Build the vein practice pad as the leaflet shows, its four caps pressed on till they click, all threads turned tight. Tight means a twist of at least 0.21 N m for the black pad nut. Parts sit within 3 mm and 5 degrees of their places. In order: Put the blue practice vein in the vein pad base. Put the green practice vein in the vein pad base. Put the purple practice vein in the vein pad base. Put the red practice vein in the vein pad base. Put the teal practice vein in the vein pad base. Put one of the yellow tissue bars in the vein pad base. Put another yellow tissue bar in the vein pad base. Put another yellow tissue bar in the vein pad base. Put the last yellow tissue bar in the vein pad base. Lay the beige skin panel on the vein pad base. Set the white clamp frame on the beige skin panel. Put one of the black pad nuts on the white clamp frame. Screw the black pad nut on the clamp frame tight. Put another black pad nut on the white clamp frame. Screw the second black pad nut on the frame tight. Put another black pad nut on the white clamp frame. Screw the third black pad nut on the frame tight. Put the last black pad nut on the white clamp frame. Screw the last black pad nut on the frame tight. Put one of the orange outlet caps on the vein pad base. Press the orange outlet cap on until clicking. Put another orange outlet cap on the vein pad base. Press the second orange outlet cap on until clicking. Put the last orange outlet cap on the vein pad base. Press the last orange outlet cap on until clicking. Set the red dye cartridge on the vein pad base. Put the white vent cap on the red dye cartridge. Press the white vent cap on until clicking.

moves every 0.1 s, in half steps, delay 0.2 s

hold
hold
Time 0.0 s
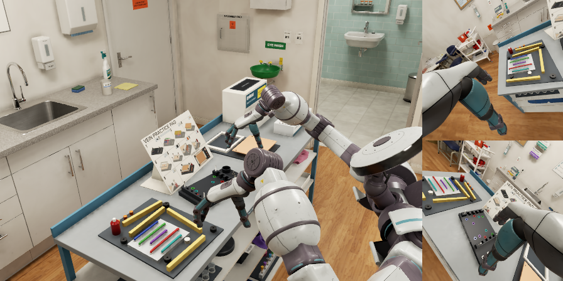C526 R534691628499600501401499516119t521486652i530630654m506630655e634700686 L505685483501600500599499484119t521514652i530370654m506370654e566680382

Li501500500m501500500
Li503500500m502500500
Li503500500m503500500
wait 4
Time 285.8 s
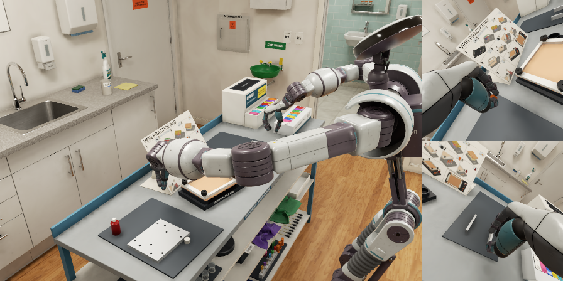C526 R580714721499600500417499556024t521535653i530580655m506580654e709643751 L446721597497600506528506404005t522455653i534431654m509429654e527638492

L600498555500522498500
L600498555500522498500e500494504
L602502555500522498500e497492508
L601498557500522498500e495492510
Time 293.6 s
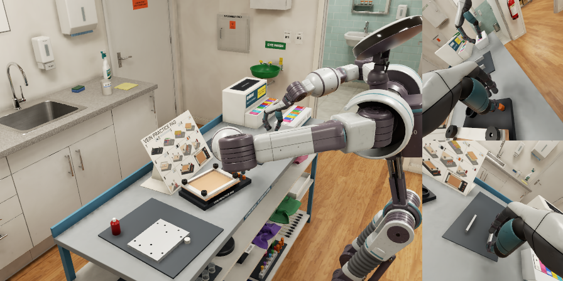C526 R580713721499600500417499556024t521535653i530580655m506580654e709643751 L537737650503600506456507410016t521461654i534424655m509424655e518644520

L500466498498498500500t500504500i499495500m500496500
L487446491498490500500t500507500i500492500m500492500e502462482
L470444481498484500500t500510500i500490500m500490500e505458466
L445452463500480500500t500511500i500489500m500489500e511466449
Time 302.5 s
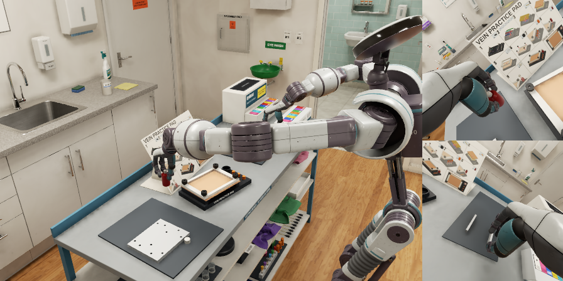C526 R580714721499600500417499556024t521535653i530580655m506580654e709643751 L446713601500600499570499428027t521465653i534417654m508417654e526622495

L585500582e487490537
L585500582e486488541
L585500582e486488543
L585500580e484494549
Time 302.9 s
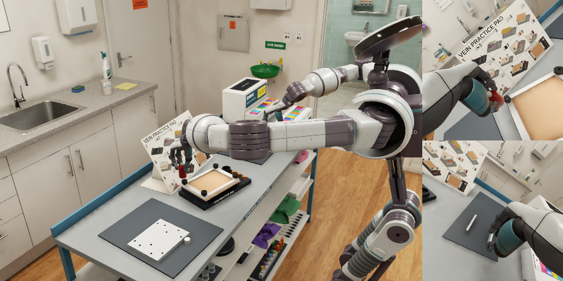C526 R579714721499600500417499556024t521535653i530580655m506580654e709643751 L464713617501600499569499428027t521465653i534417654m508417654e524622500

L585500580e483496555
L585500580i498508498e485494559
L585498582e484498565
L587500582e486496569
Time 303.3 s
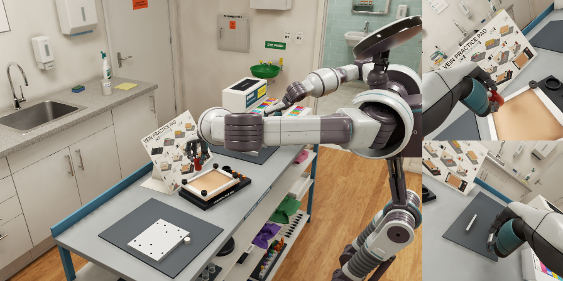C526 R580714721499600500417500556024t521535653i530580655m506580654e709643751 L483713635501600499569499428027t521465653i534417654m508417654e521620510

L587506580e485502575
L581506579e489502577
L582530573e489516581
L569544564e490526573
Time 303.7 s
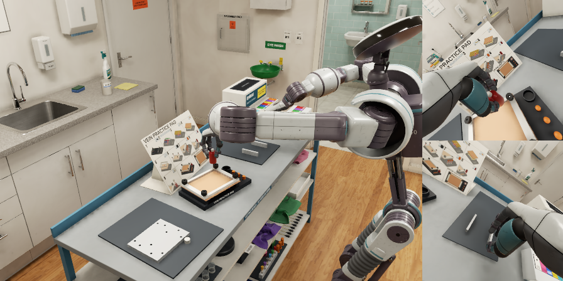C526 R579714721499600500417499556024t521535653i530580655m506580654e709642751 L500713652500600499569499428027t521465653i533417654m508417654e518619524

L548558546e493536560
L526562524e495540538
L509550511502500500500e498532520
L504538500e499522508
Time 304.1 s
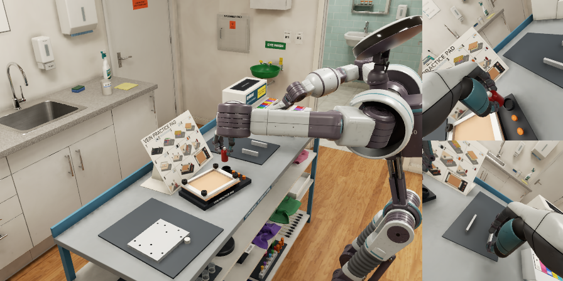C526 R580714721499600500417500556024t521535653i530580655m506580654e709643751 L514721665501600498569498428027t521465653i533417654m508417654e516624539

L502520498e500512502
hold
hold
hold
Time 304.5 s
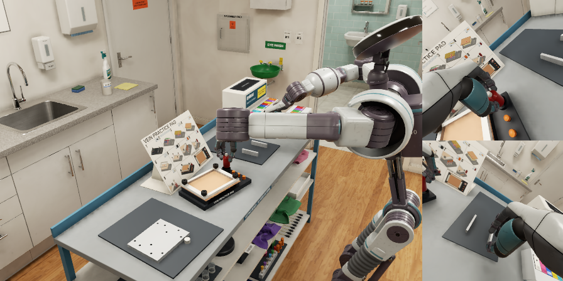C526 R579714721499600500417499556024t521535653i530580655m506580654e709642751 L515729666501600499569499428027t521465653i533417654m508417654e516629542

hold
hold
L500504500
L500508502500500502500
L502512502t500485496m501507498
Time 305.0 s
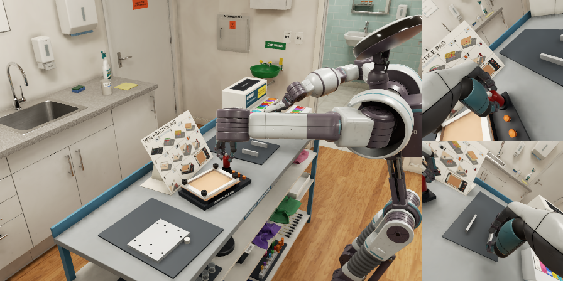C526 R579714721499600500417499556024t521535653i530580655m506580654e709643751 L515729666501600499569499428027t521465653i533417654m508417654e516629542

L500512500
L500514500
L500514500
L500514500
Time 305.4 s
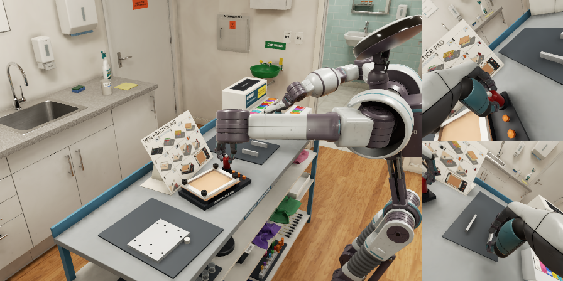C526 R579714721499600500417499556024t521535653i530580655m506580654e709643751 L515732666500600499569499428027t521465653i533417654m509417654e516630543

L500514500
L500514500
L500512500
L500508500
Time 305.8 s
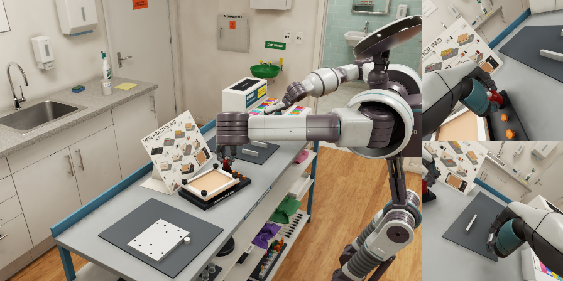C526 R579714721499600500417499556024t521535653i530580655m506580654e709643751 L515735666500600499569499428027t521465653i533417654m509417654e516633543

L500504500
hold
hold
hold
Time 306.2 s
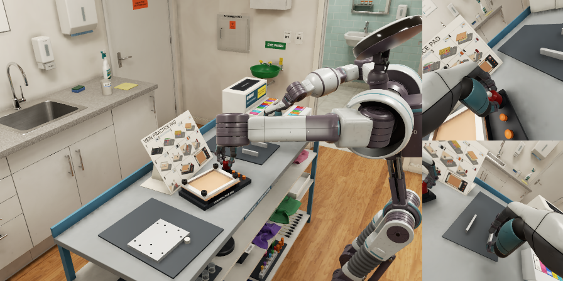C526 R579714721499600500417499556024t521535653i530580655m506580654e709643751 L515736666500600499569499428027t521465653i533417654m509417654e516634543

Lt500493498i499504499m500504499
Lt501500500i500501500m500501500
Lt500501500i500499500m500499500
hold
Li500499500m500499500
Lt500501500i500499500m500499500
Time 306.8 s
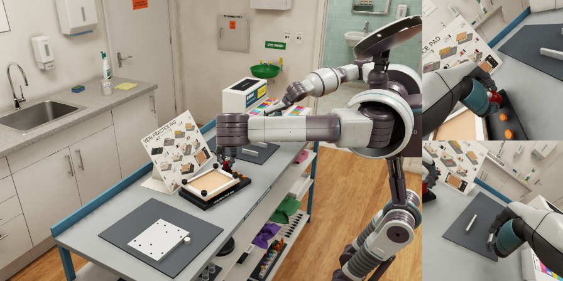C526 R579714721499600500417499556024t521535653i530580655m506580654e709643751 L515736666500600499569499428030t521467653i534417655m509416655e516634543

Lt500505500i500495500m500495500
Lt500508500i500493500m500493500
Lt500506500i500495500m500496500
Li500499500
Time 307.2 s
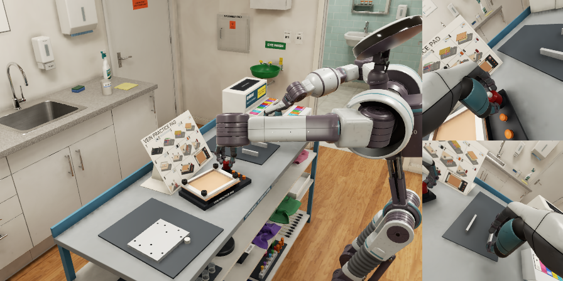C526 R579714721499600500417499556024t521535653i530580655m506580654e709643751 L515736666500600499569499428037t521470653i534413655m509412655e516634543

Lt501500500
Lm500501500
L500492500
L500474500e500480496
L499454494500492500500t500497500i500504500m500504500e501470492
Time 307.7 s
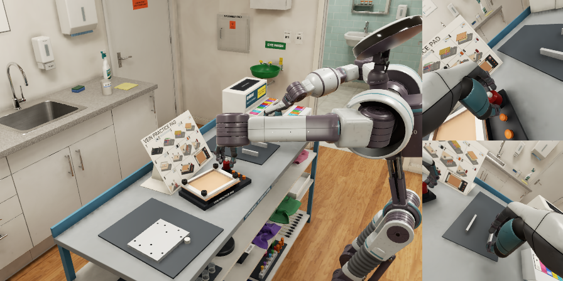C526 R579714721499600500417499556024t521535653i530580655m506580654e709643751 L515736666500600499569499428043t521474653i534410655m509410655e516634543

L495440484500476500500t500495500i500505500m500506500e501466488
L487440461500466500500i500505500m500506500e501470470
L478448434500462500500t500496500i500504500e502474452
L468464411500462500500t500497499m500502499e506482434
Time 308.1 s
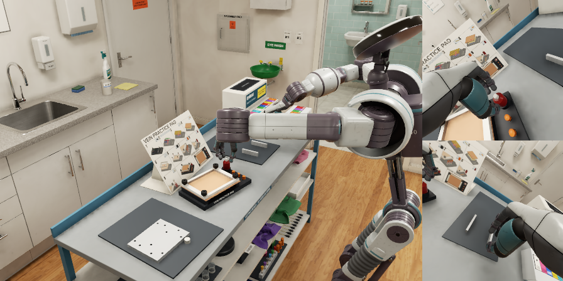C526 R579714721499600500417499556024t521535653i530580655m506580654e709643751 L515728665500600499574500433037t521471653i534413655m509414655e516629542

L465480399498460500500t499500500i500501500m500500499e507490424
L461490394498460502500t500499500e509496424
L463500392498462500500t500500501e511502425
L463502394498462502500m500500501e513502425
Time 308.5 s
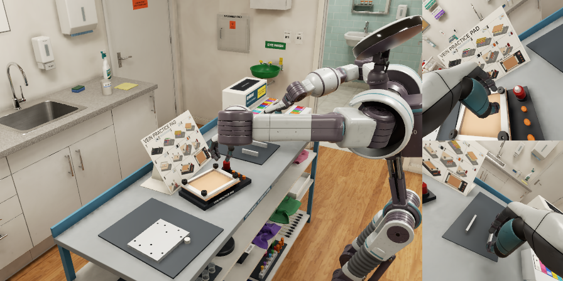C526 R579713721499600500417499556024t521535653i530580655m506580654e709642751 L508720646500600500591500458030t521468653i534417655m509417654e517625529

L463502394498460502500e516502431
L463502394498460500500e518502433
L461500394498462500500e520502431
L463504392498462500500e520506433
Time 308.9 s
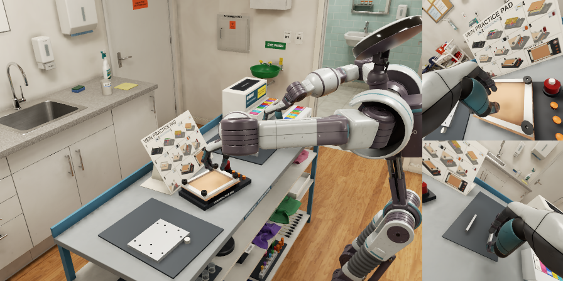C526 R580714721499600500417499556024t521535653i530580655m506580654e709643751 L501720625499600499599501484030t521467654i534417655m509417655e519626514

L463502392498462502500e522506436
L463500394498460502500e524506438
L461498396498462500500e525504442
L463502394498462500500e527506442
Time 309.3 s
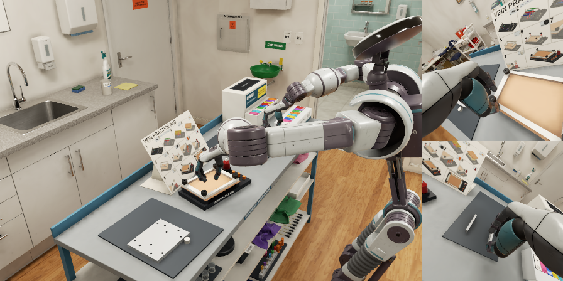C526 R579714721499600500417499556024t521535653i530580655m506580654e709643751 L494720604499600499599501510030t521467654i534417655m509417655e524627500

L461504392498462500500e529508442
L461500394498460502500e529506444
L463500394498460502500e529506448
L465502395498462500500e528508450
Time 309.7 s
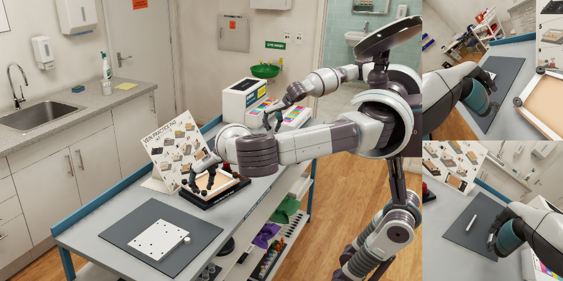C526 R579713721499600500417499556024t521535653i530580655m506580654e709643751 L486720582499600499593501537030t521467654i534417655m509417655e530629487

L461498396498462500500e528506454
L463508396498462500500e526508460
L463518398498462502500e523510466
L468538407498462502500e514514479
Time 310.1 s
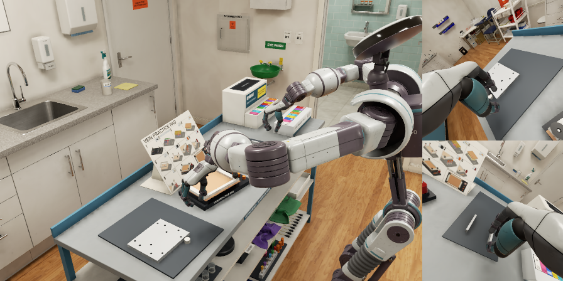C526 R580714721499600500417499556024t521535653i530580655m506580654e709643751 L479720561500600498580502560030t521467654i534417655m509417655e536630476

L471558421498460502500e502516496
L479574442498460500500e489520515
L487576467500462502500e479520528
L495572486498470502500e475520536
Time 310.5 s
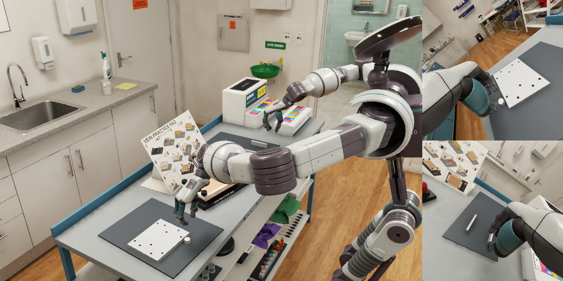C526 R580714721499600500417499556024t521535653i530580655m506580654e709643751 L473729543500600497560502580030t521467654i534417655m509417655e539633472

L498556496498480502500e479516530
L500532500500490500500
L500516500
L500504500
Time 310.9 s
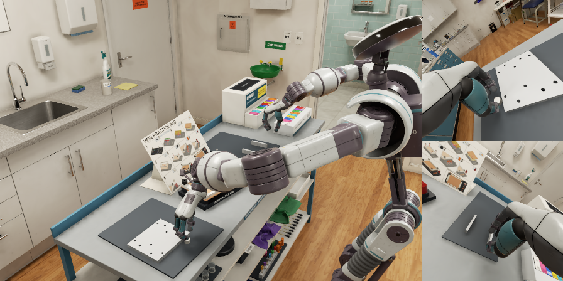C526 R579714721499600500417499556024t521535653i530580655m506580654e709643751 L471742540499600497544503590030t521467654i534417655m509417655e535637478

hold
hold
hold
L500500500
hold
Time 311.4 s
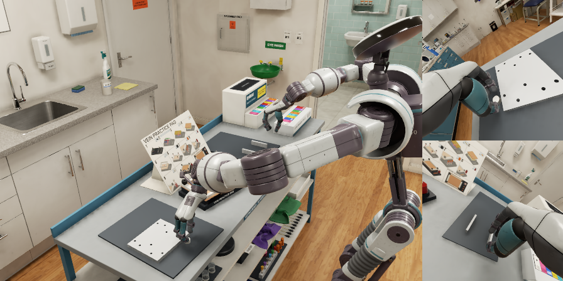C526 R580714721499600500417499556024t521535653i530580655m506580654e709643751 L471743540500600497544503590030t521467654i534417655m509417655e534637479

hold
L502508500
L502518500498500502500
L500522500
L500518500
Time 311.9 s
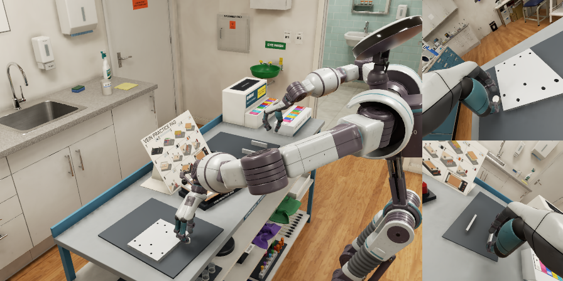C526 R580714721499600500417499556024t521535653i530580655m506580654e709643751 L472744540500600497544503590030t521467654i534417655m509417655e534637479

L500516500
L500514500
L500510500
hold
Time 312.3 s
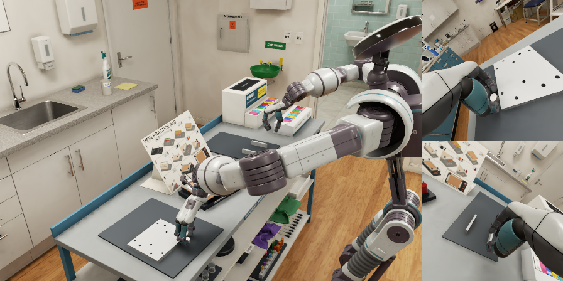C526 R579714721499600500417499556024t521535653i530580655m506580654e709643751 L471748540499600496544504590030t521467654i534417655m509417655e533639480

hold
Lt500497500i500502500m500503500
Lt500494500i500505500m500506500
Li500505500
Lt500494500i500506500m500506500
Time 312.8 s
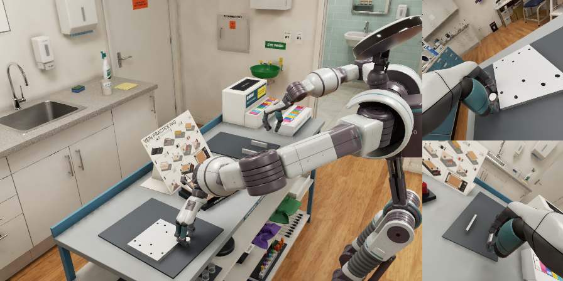C526 R580714721499600500417499556024t521535653i530580655m506580654e709643751 L472748540499600496544504590028t522466654i534418655m509418655e533639480

Lt500494500i500506500m500506500
Lt500494500i500506500m500506500
Lt500498499i500507499m500501499
Lt500494498i500503499m499503498
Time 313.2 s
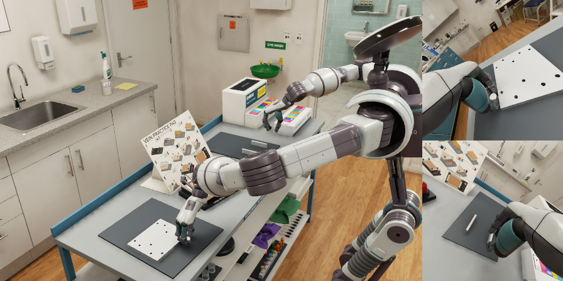C526 R580714721499600500417499556024t521535653i530580655m506580654e709643751 L472748540499600496544504590016t522461654i534424655m509425655e533639480

Lt500489497i499504499m499505498
Lt501484496i499505498m499507498
Lt501487496m500506498
Lt501490497i499505498m500505498
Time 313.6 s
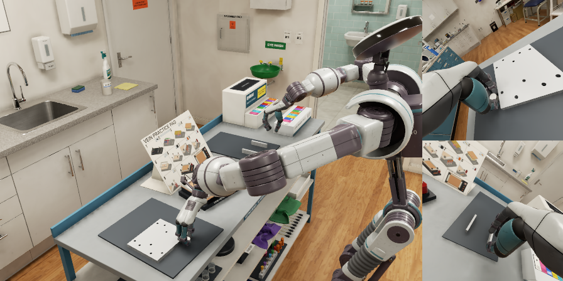C526 R580714721499600500417499556024t521535653i530580655m506580654e709643751 L472748540499600496544504590015t522461654i534425655m509426655e533639480

hold
hold
L500484500
L500464500
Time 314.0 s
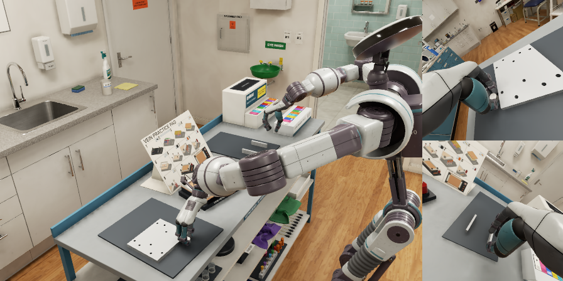C526 R580714721499600500417499556024t521535653i530580655m506580654e709643751 L472748540499600496544504590014t522460654i534425655m509426655e533639480

L500440502e512478481
L503424506500502500500e512472481
L508410521500504500500e509470487
L515408539500504498500e500474500
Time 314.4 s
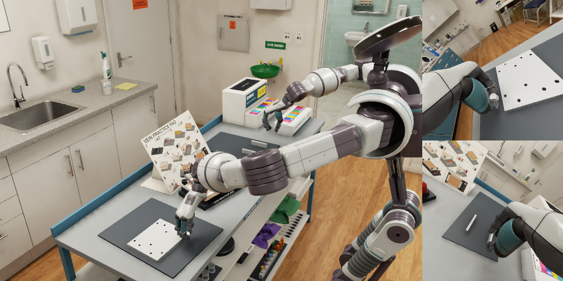C526 R579714721499600500417499556024t521535653i530580655m506580654e709643751 L471740540499600496544504590014t522460654i534425655m509426655e534637478

L522420568500504498500t501488497m500506497e486476523
L530442589t501487496i499506498e472480546
L535466607500504500500t501486496e462484567
L538486612e457490581
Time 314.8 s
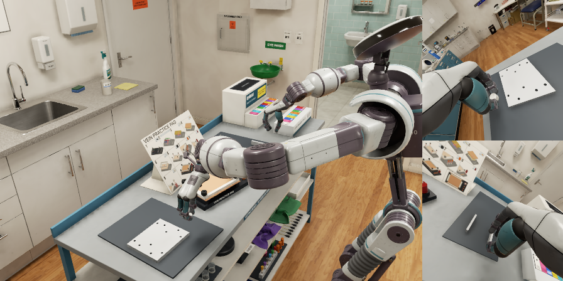C526 R580714721499600500417499556024t521535653i530580655m506580654e709643751 L475723550499600497547503588014t522460654i534425655m509426655e535632478

L538500614498504498500m499507497e456498588
L538500614500504498500t501488497m499506498e458500595
L538500614500504500500t500490497i499505498m500505498e462498595
L538500612500504500500m500505498e466502595
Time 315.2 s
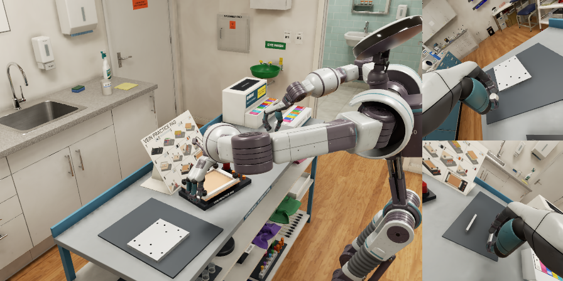C526 R580714721499600500417499556024t521535653i530580655m506580654e709643751 L483720572499600496549504587013t522459653i534425655m509426655e527630493

L538498614500504500500e471502598
L540500614502504498500i499504499e475504600
L540502612500504498500t501488497i499505499e479504603
L538502612500504498500t501490498i499504499e483508605
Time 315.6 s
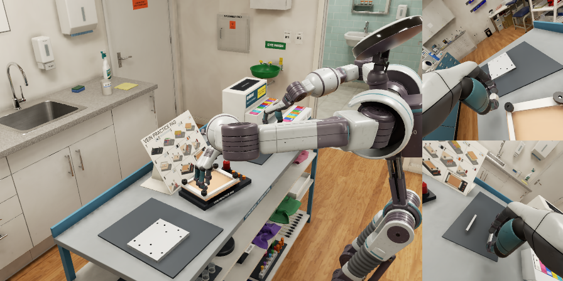C526 R579713721499600500417499556024t521535653i530580655m506580654e709643751 L490720595498600496551504586014t521460653i534426654m509426655e520630512

L538500614502504500500e488488611
L538500612502504500500e494476616
L540500612500504500500t501488497i499505499e500482616
L538498612500504500500t501490497e504492613
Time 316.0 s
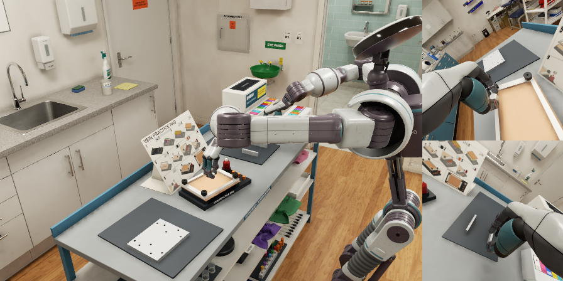C526 R579714721499600500417499556024t521535653i530580655m506580654e709643751 L498720617499600496553504585014t522460654i534425655m509426655e516630534

L540500614500504500500t501489497e512480617
L538500612500504500500t501487497i499506498m499506498e518480616
L538496612502504500500t501486496i499507497m499507497e522490610
L539502608502504498500e523508600
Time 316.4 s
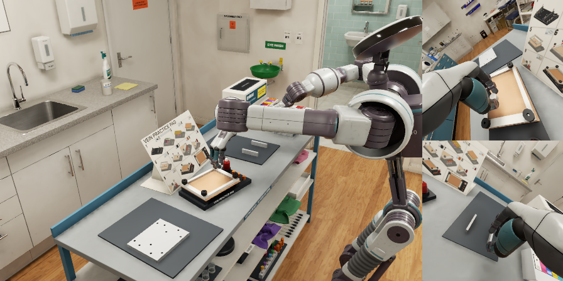C526 R580714721499600500417500556024t521535653i530580655m506580654e709643751 L506720640498600496555504583014t522460654i534425655m509426655e517627558

L536506597500504500500e524514590
L529504583500504500500e527498583
L519512558e524484564
L509522531502502500500e517488540
